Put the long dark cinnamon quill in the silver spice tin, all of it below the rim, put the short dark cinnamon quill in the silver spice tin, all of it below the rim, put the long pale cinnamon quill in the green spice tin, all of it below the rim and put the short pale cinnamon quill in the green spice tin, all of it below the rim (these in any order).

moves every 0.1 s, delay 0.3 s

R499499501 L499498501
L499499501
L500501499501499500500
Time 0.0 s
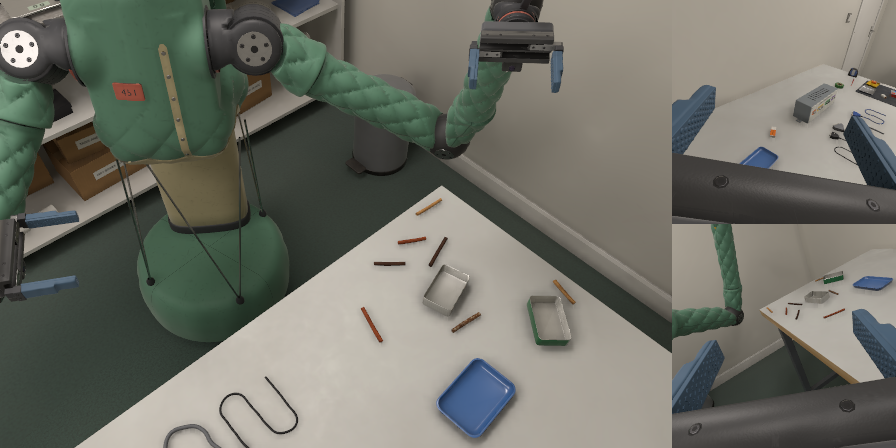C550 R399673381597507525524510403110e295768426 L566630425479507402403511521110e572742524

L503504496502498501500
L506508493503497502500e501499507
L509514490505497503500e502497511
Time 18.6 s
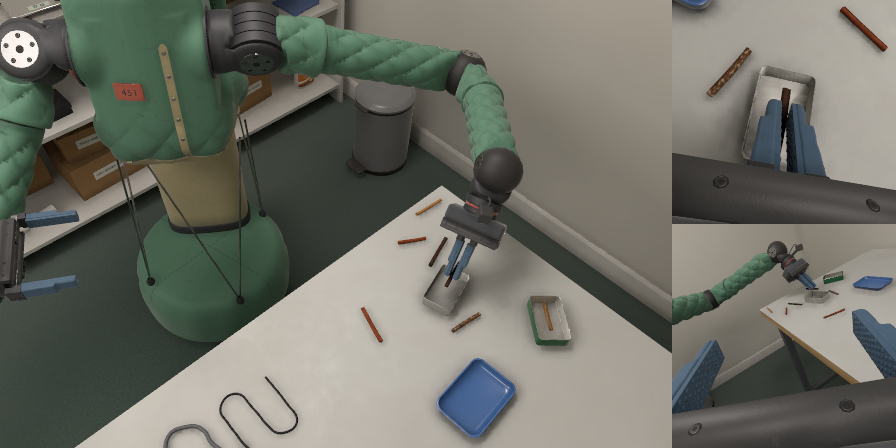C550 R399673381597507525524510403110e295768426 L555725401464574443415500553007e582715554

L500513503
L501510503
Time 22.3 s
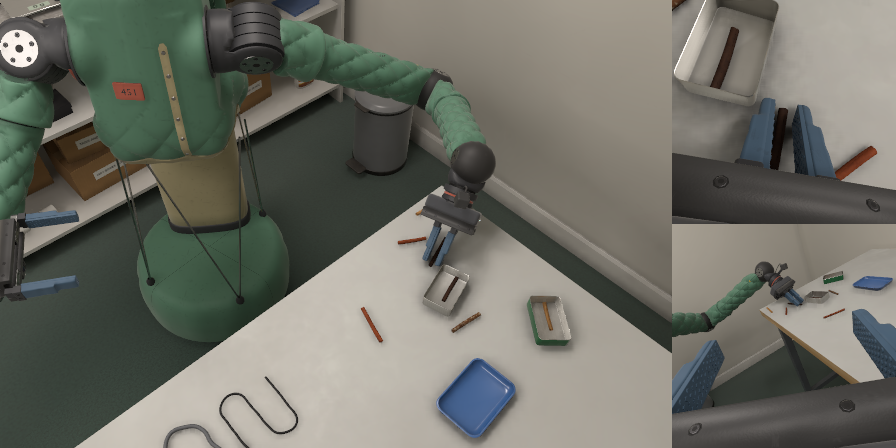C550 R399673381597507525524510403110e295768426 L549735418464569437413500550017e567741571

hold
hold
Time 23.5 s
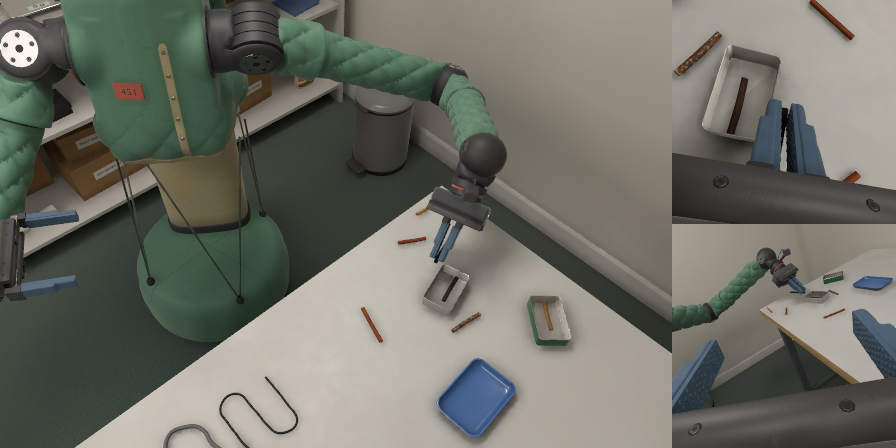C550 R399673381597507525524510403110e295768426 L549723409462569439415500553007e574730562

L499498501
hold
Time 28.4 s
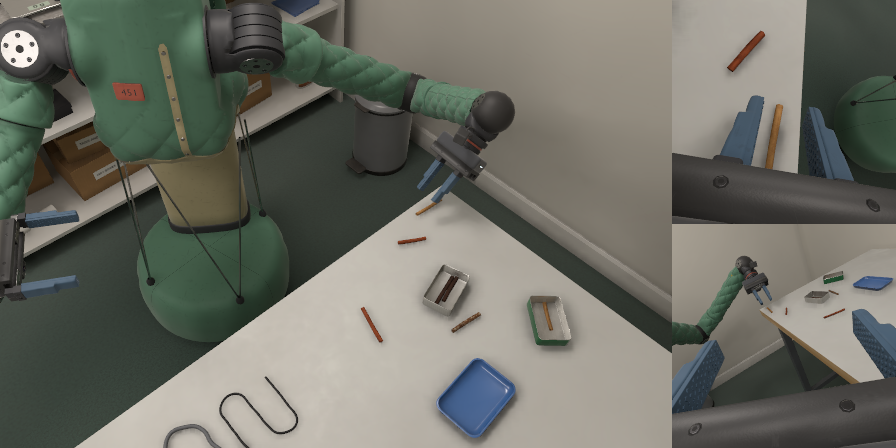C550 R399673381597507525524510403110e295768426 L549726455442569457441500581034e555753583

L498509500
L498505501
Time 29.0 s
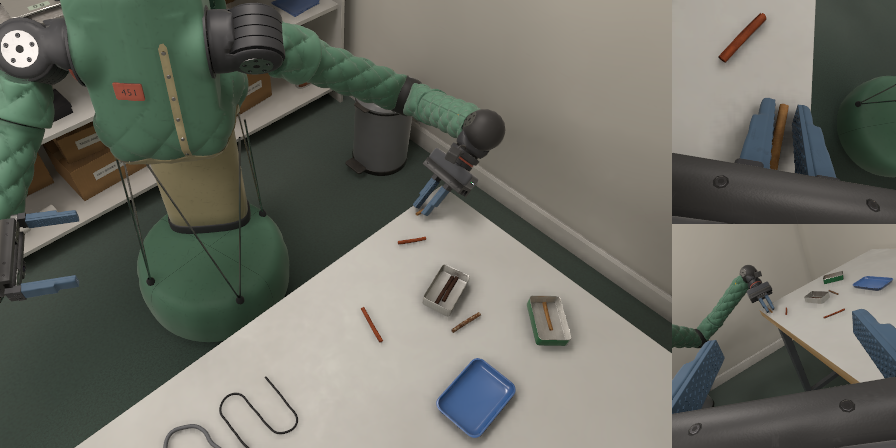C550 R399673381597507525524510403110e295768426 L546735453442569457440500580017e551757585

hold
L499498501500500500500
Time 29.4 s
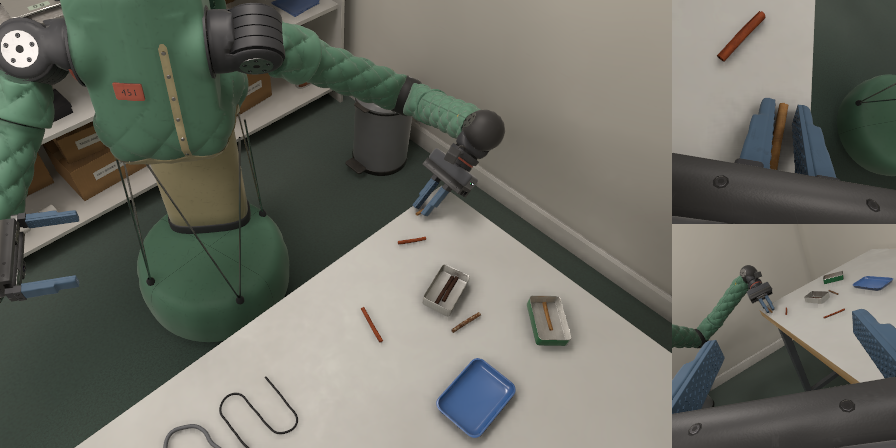C550 R399673381597507525524510403110e295768426 L546736453442570457441500581008e551756585

L499498500
L499498500500500500508
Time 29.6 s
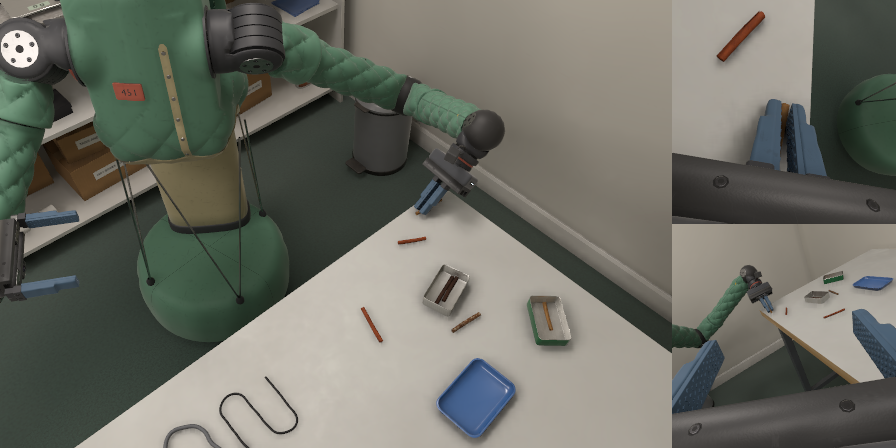C550 R399673381597507525524510403110e295768426 L546736453442569457440500580007e551756585

hold
hold
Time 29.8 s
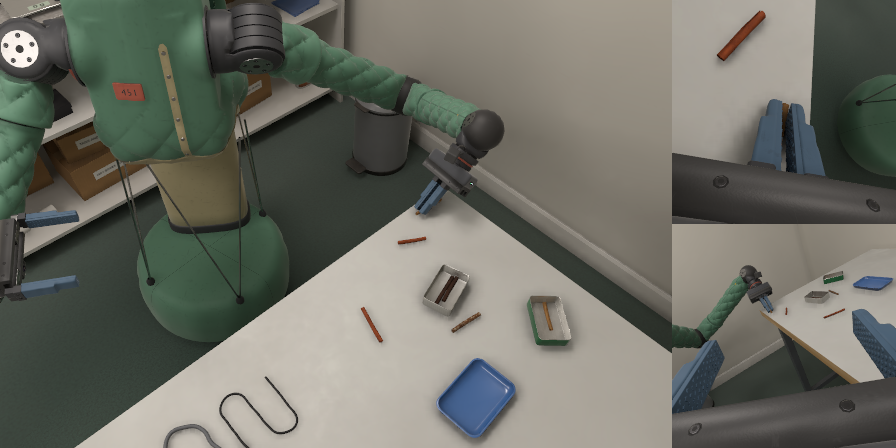C550 R399673381597507525524510403110e295768426 L546736453443570457440500580006e551756585

hold
hold
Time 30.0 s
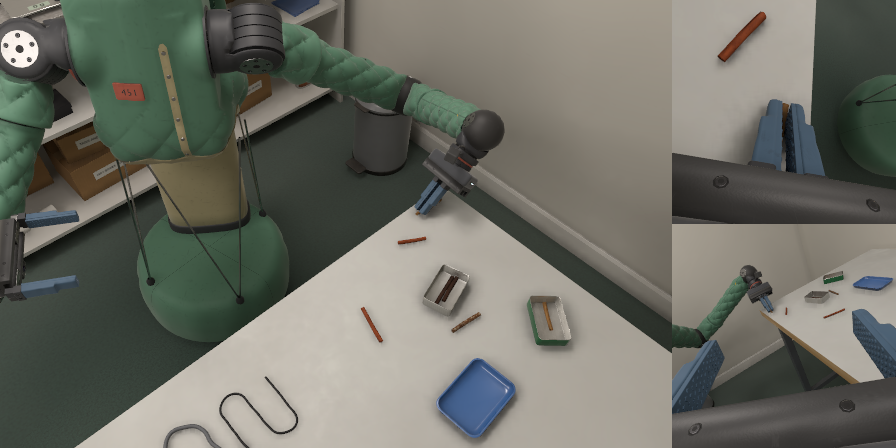C550 R399673381597507525524510403110e295768426 L546736453442570457440500580006e551756585

hold
L499486501
L499473501
L501461499
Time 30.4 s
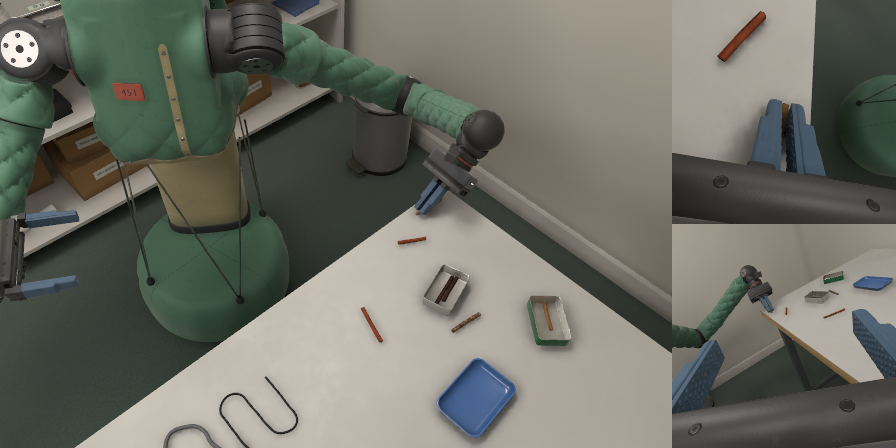C550 R399673381597507525524510403110e295768426 L546736453442570457440500580006e551756585

L503458495499498500500
L510463486499494500500e521479483
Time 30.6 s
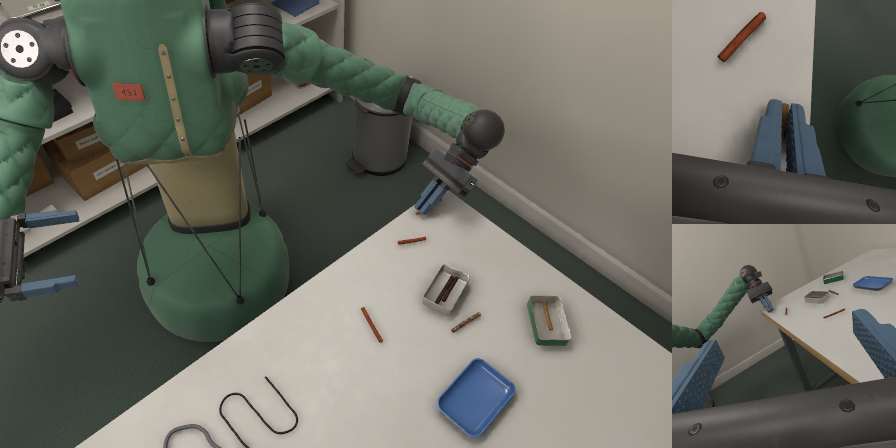C550 R399673381597507525524510403110e295768426 L546734453442569457440500580006e552756584

L517472475500490500500
L525484464500486500500
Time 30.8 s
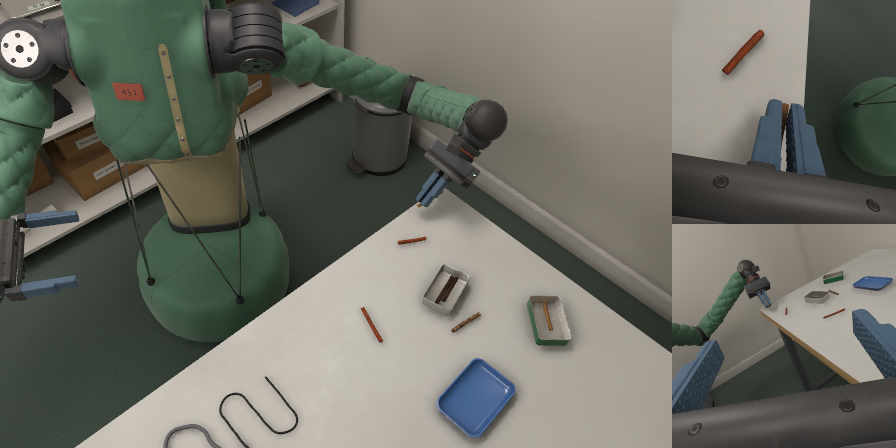C550 R399673381597507525524510403110e295768426 L546727453443570457440500580006e555753582

L531492457500483500500
L533497455499481500500
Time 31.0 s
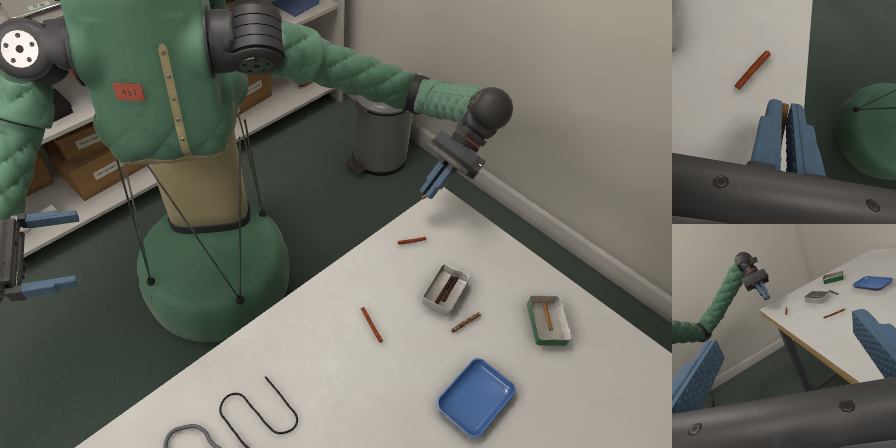C550 R399673381597507525524510403110e295768426 L547721452443569455438501579006e559750579

L534498453499480500500
L534499453499481499500e519475481
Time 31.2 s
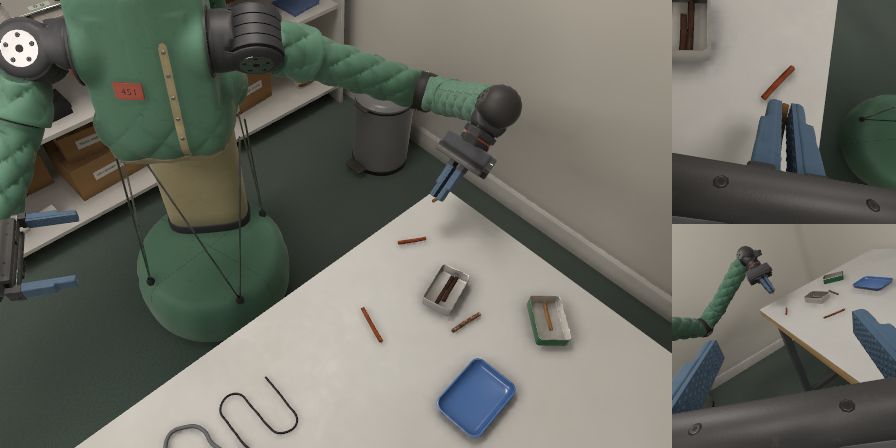C550 R399673381597507525524510403110e295768426 L553716443448570450430500572006e563745575

L534500453499481499500e520471481
L534503452499480499500
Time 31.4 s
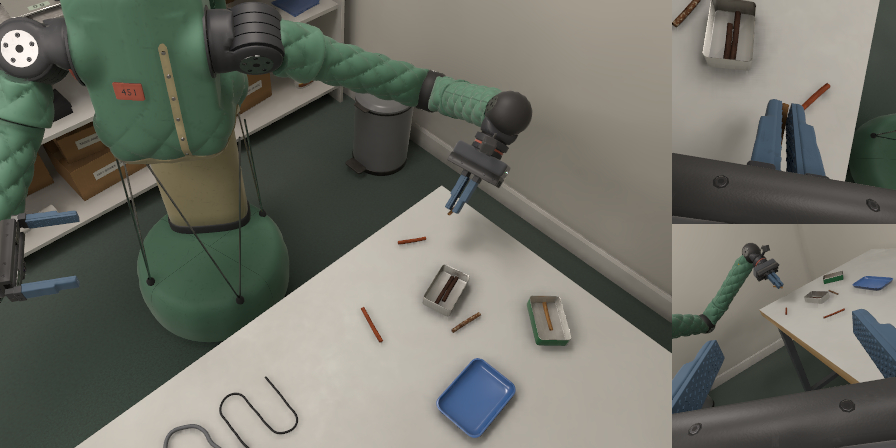C550 R399673381597507525524510403110e295768426 L560715434455569444422499562006e567742571

L534507453499480499500
L534510454500480499500
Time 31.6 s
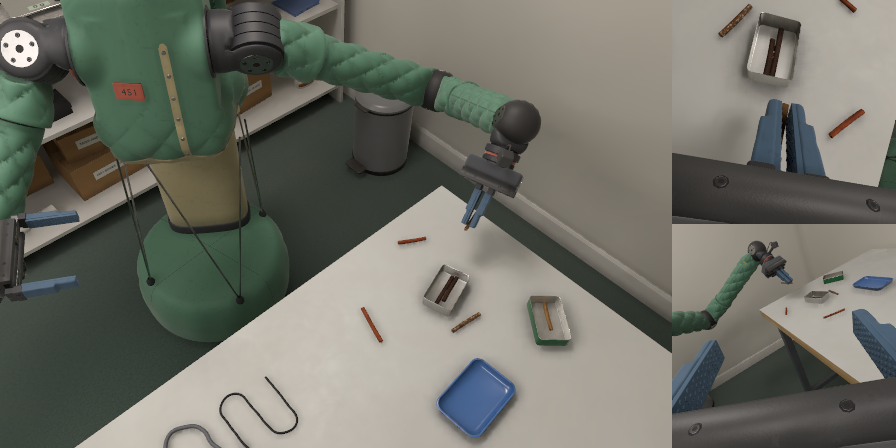C550 R399673381597507525524510403110e295768426 L567715424462569439414499552006e570737567

L534511455499481500500
L531510459499482499500
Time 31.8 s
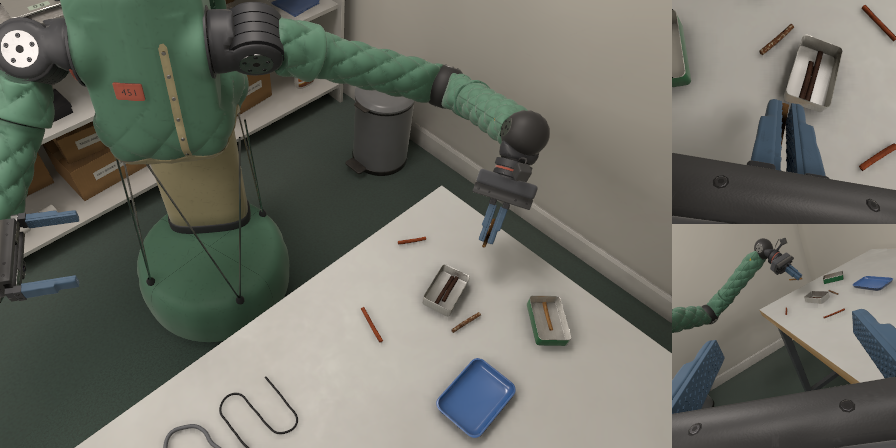C550 R399673381597507525524510403110e295768426 L574716413471569434408500540006e574731563

L526509465499485499500
L518505475500489499500
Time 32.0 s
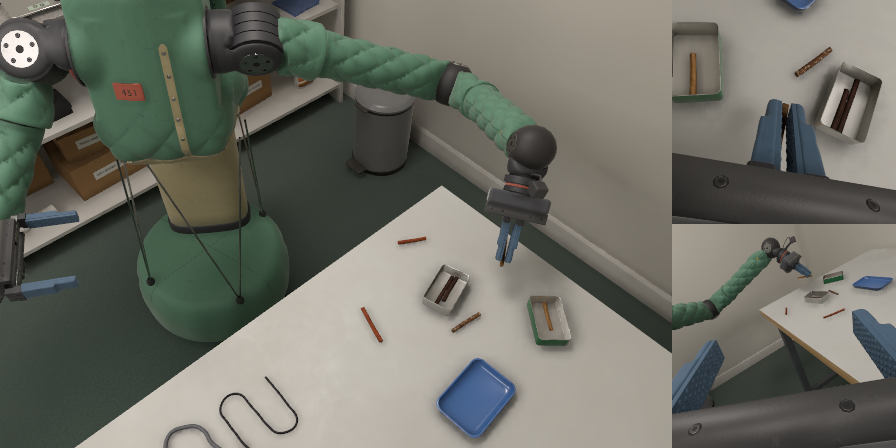C550 R399673381597507525524510403110e295768426 L581718404481570431404500527006e577725559

L511503486500493500500
L505500494
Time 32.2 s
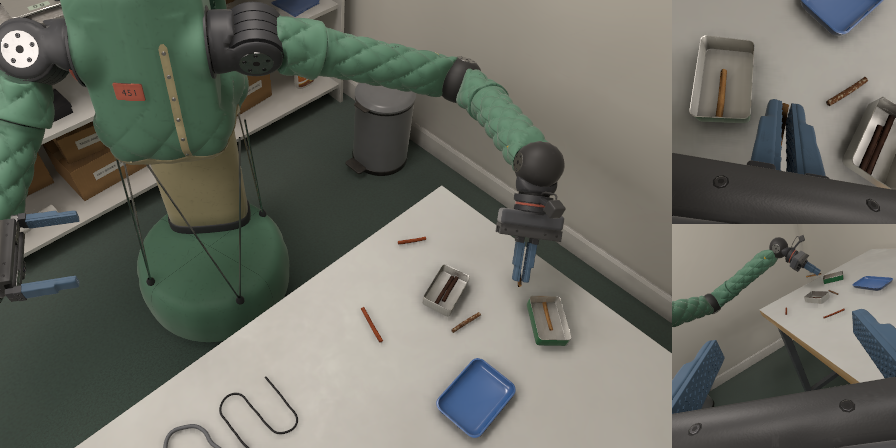C550 R399673381597507525524510403110e295768426 L588721395489569429401500515006e580719554

hold
hold
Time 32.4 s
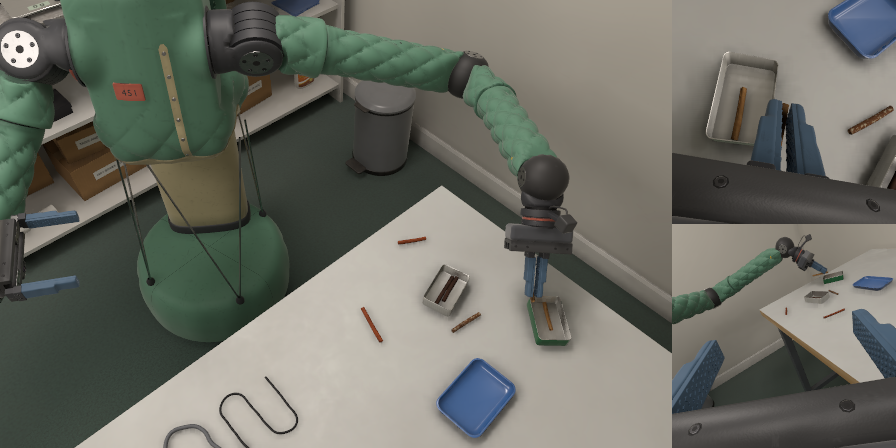C550 R399673381597507525524510403110e295768426 L592723388495570428400500506006e583712551

hold
hold
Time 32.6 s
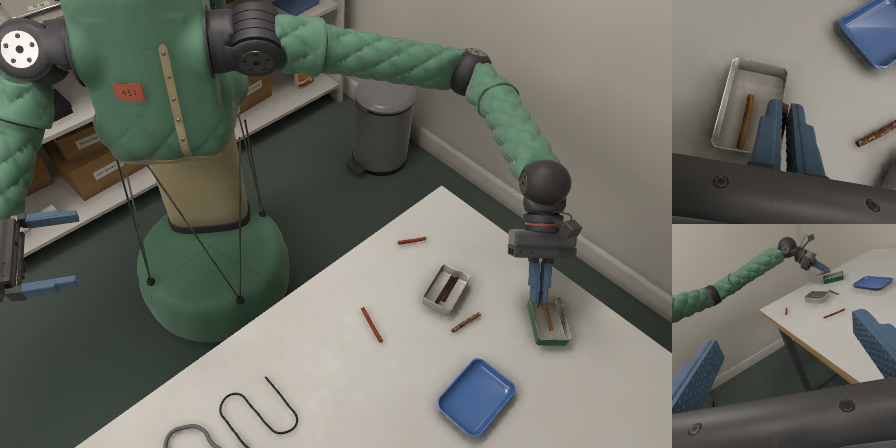C550 R399673381597507525524510403110e295768426 L594723387498570428400500503006e583710550

hold
hold
hold
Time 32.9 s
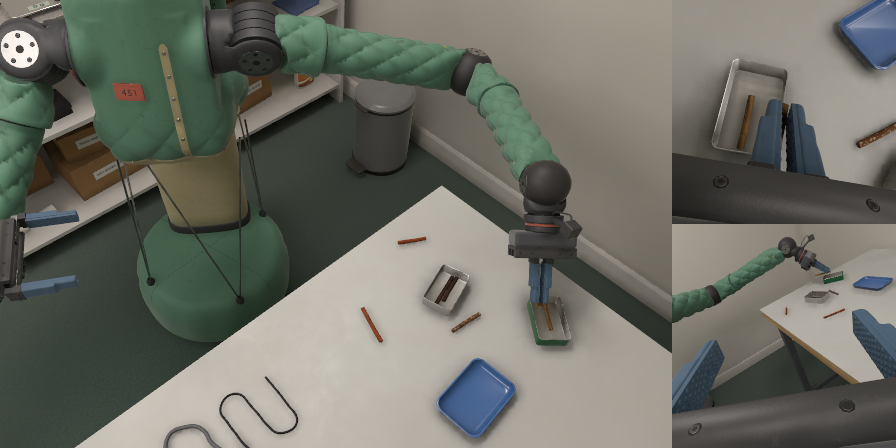C550 R399673381597507525524510403110e295768426 L594723387498569428400500503006e583710550

L502500494
L507501485
L510503479e511451482
L510505479e511437481
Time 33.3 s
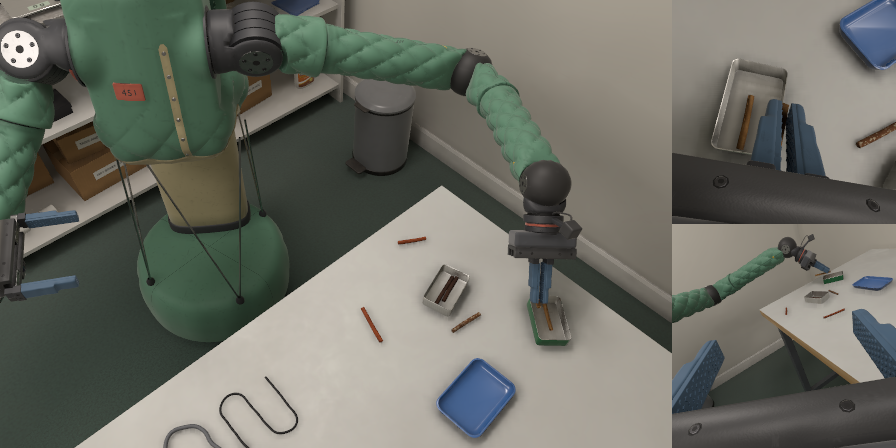C550 R399673381597507525524510403110e295768426 L594723387498569428400500503006e583710550

L509508485499499499500e509429483
L507510491
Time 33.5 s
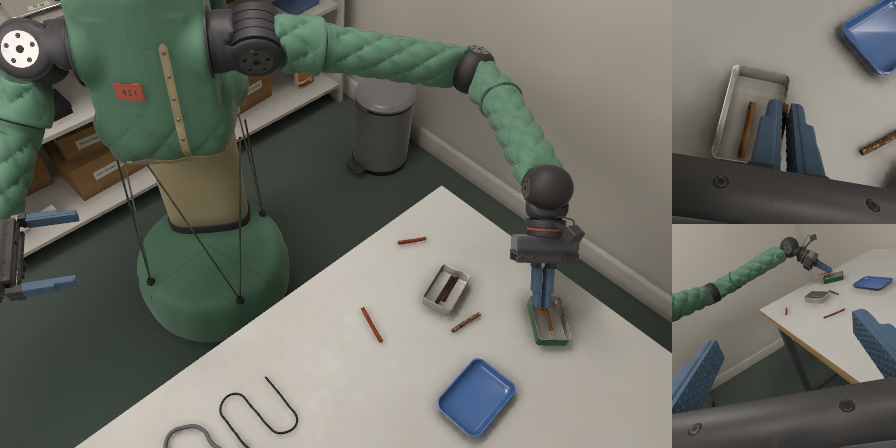C550 R399673381597507525524510403110e295768426 L595724383497570428400500503006e585706547

L502513498
L500512502
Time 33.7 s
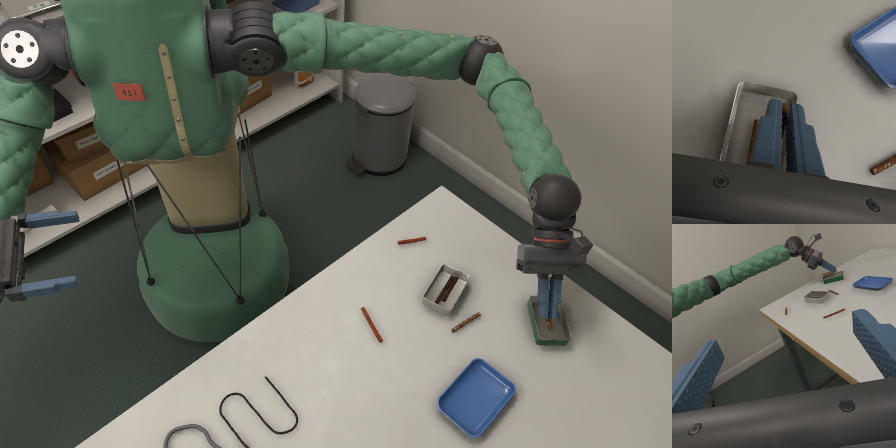C550 R399673381597507525524510403110e295768426 L597726378497570428400500504006e587695544

L498512504
L498510504
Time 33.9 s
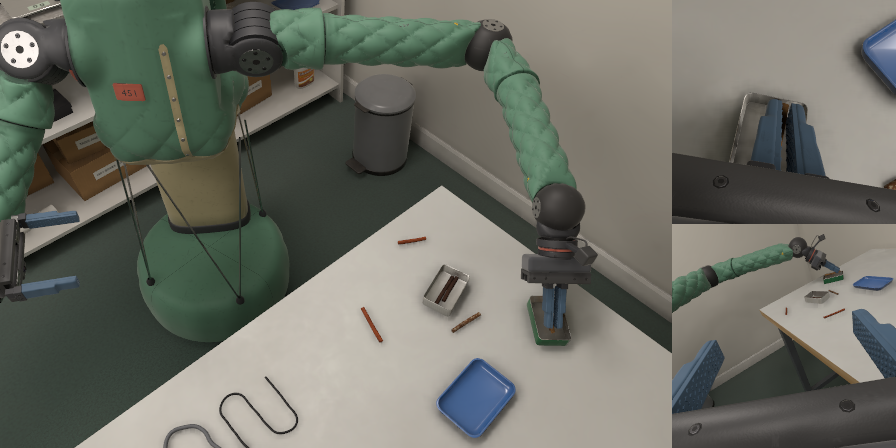C550 R399673381597507525524510403110e295768426 L599729375498569428400500503006e588683541

L497505504
L498502504500500500510
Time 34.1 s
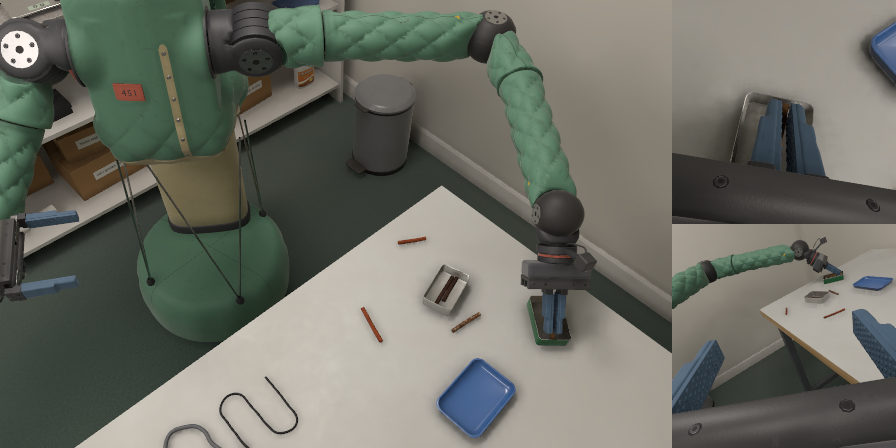C550 R399673381597507525524510403110e295768426 L599732375499569428400500502006e588679540

L498499505500500500507
hold
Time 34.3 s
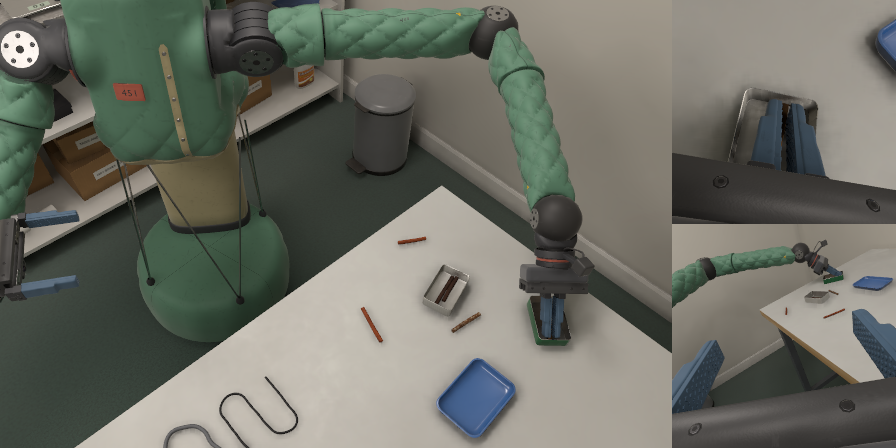C550 R399673381597507525524510403110e295768426 L599734375498569428400500503006e588675539

hold
hold
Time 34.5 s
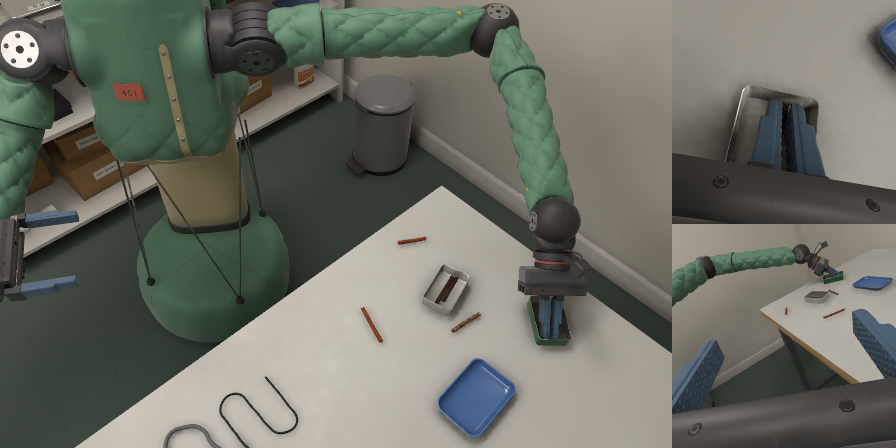C550 R399673381597507525524510403110e295768426 L599735374498569428400500503006e588674539

hold
hold
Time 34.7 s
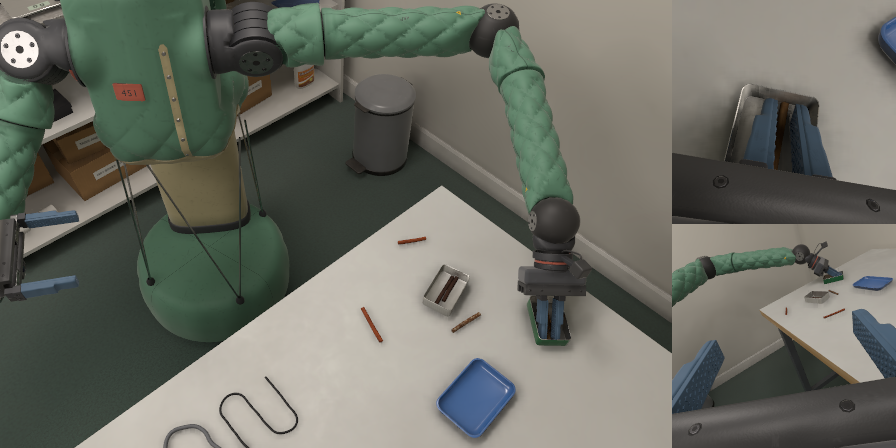C550 R399673381597507525524510403110e295768426 L599736375498569428400500503013e588675539

hold
L499497506
L499497507
hold
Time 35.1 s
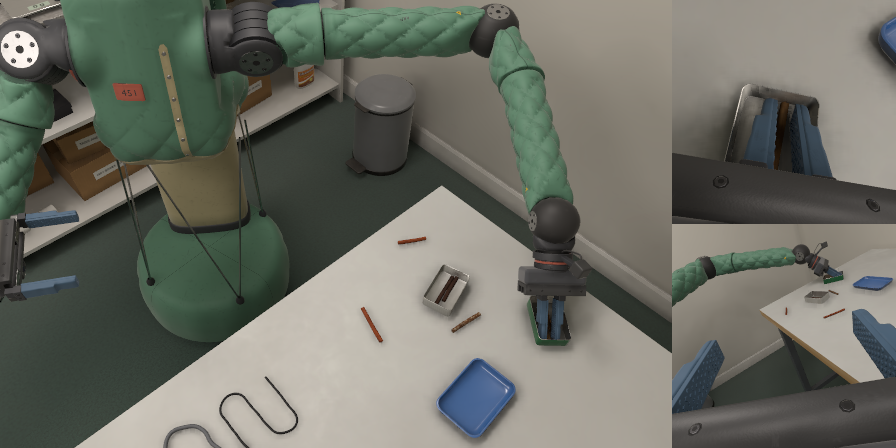C550 R399673381597507525524510403110e295768426 L599736375498569428400500503013e588675539

hold
hold
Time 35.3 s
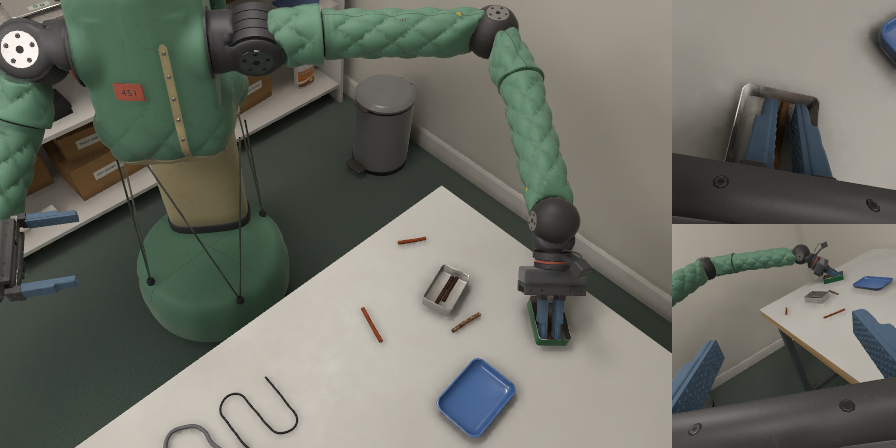C550 R399673381597507525524510403110e295768426 L599736375498569428400500503013e588675539

L498486505
L498474506
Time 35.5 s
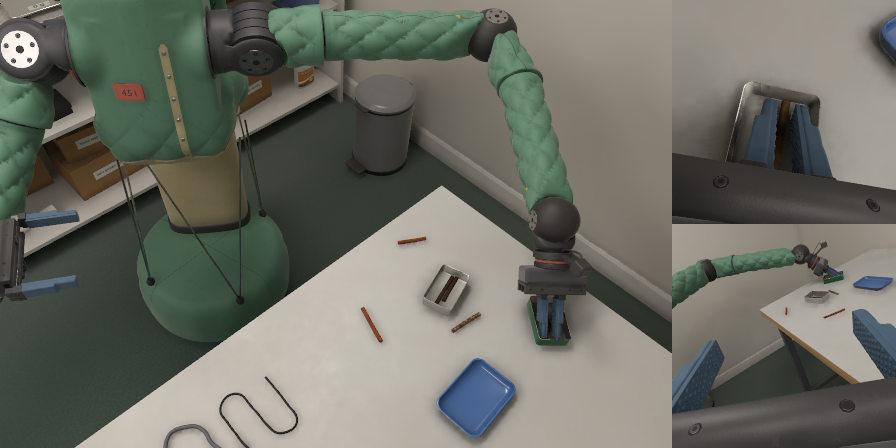C550 R399673381597507525524510403110e295768426 L599736375498569428400500503013e588678540

L498463508e500514504
L496459511500500500540e499515504
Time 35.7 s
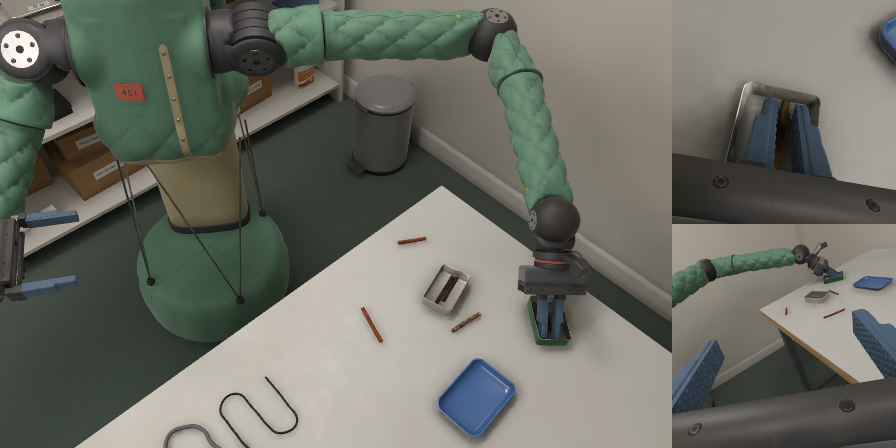C550 R399673381597507525524510403110e295768426 L599735375498569428400500503013e588678540

L491458518500500500540e497526507
L489457525500500500540e495536508
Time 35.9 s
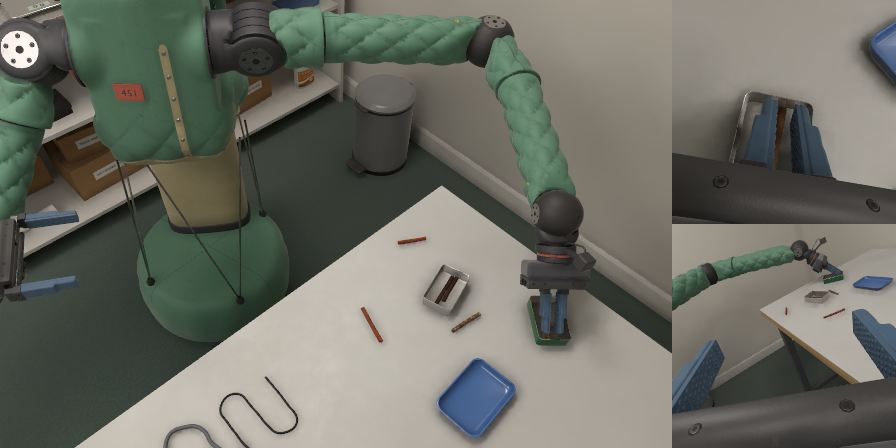C550 R399673381597507525524510403110e295768426 L599731375499569428400501503013e588683541

L487462534500500500540e492540513
L486464538500501500540
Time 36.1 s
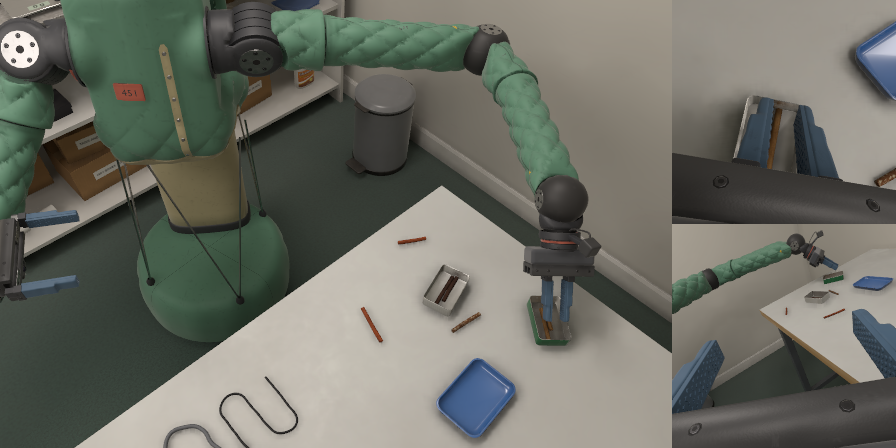C550 R399673381597507525524510403110e295768426 L599721378499569428400500502030e587690543

L487472533500500500530
L490481522
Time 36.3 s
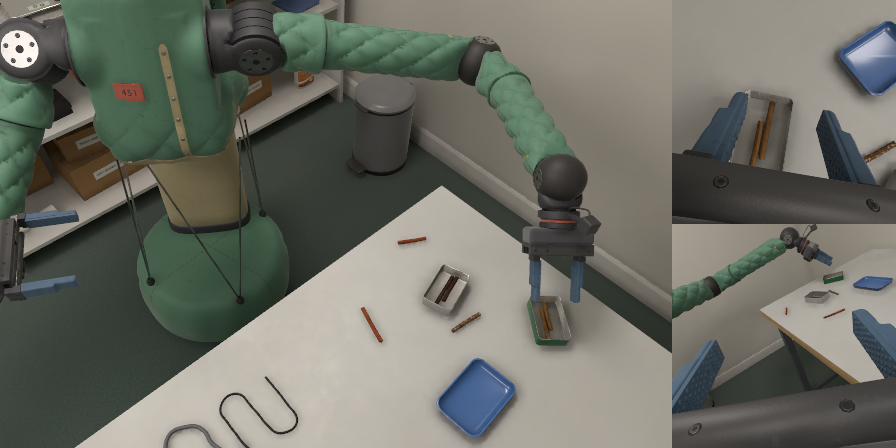C550 R399673381597507525524510403110e295768426 L597713384499569428400500502070e586699546

L494489511
L497494505
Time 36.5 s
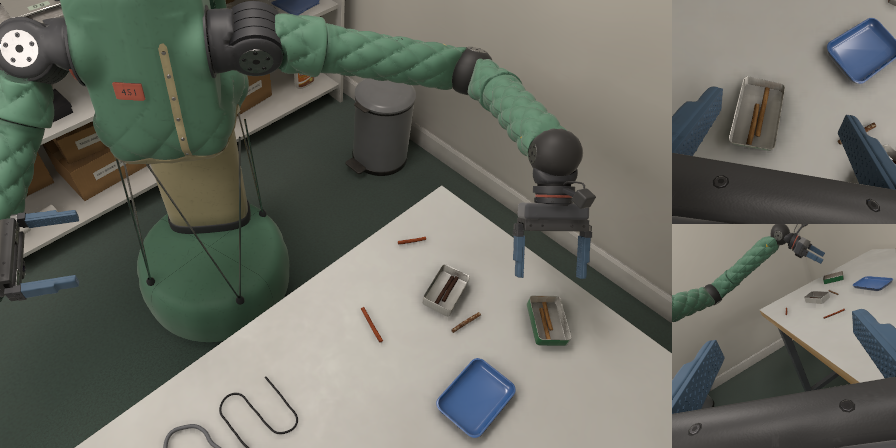C550 R399673381597507525524510403110e295768426 L594706392498569428400500503109e584709549

hold
hold
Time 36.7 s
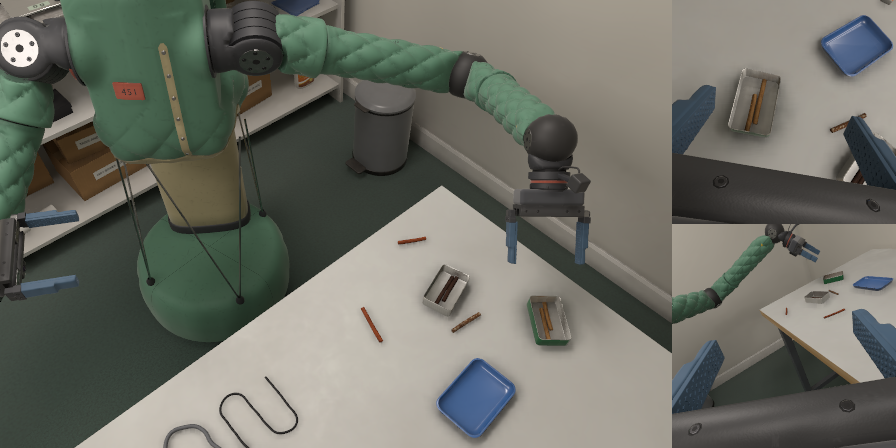C550 R399673381597507525524510403110e295768426 L593703395499569428400500502110e582713551

hold
hold
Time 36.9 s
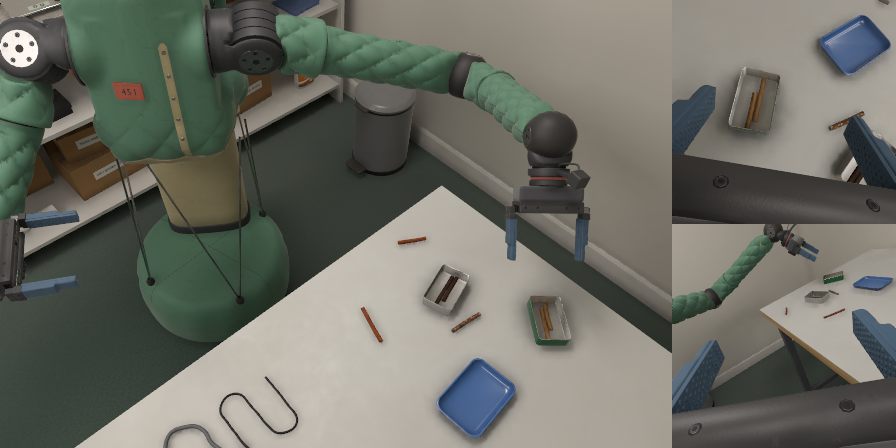C550 R399673381597507525524510403110e295768426 L593703396499569428400500502110e582714551

hold
L498498498
L498499497
L498498498
hold
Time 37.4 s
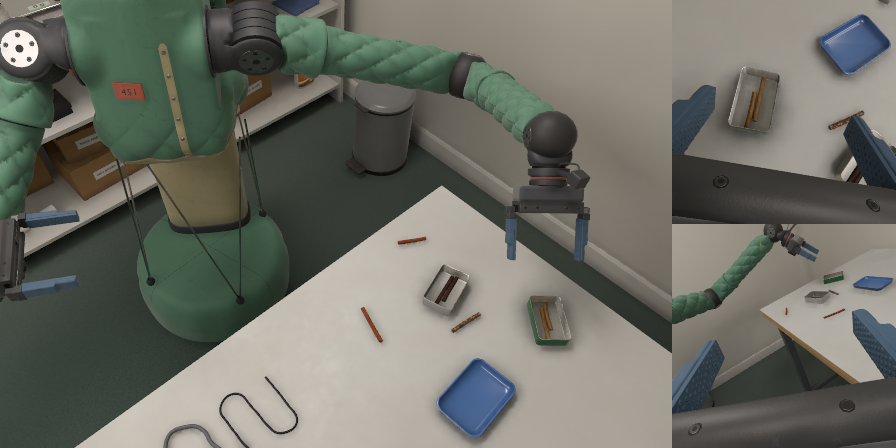C550 R399673381597507525524510403110e295768426 L593703396499569428400500502110e582714551

L499497501
hold
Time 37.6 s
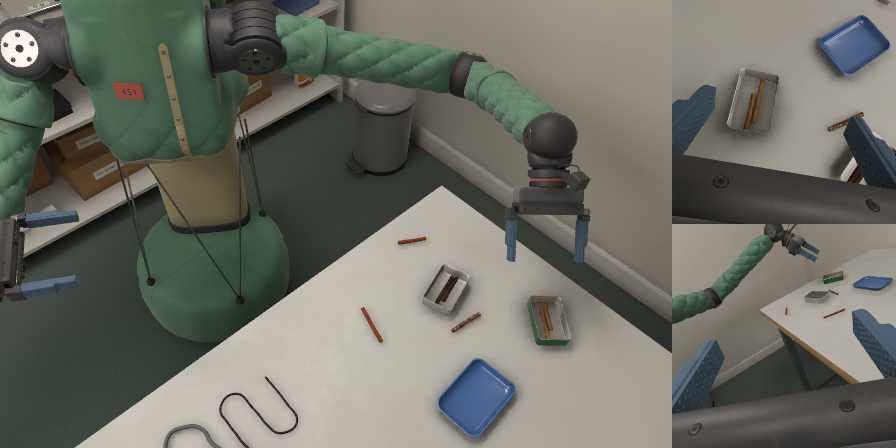C550 R399673381597507525524510403110e295768426 L592703395499569428400500502110e582713551

hold
hold
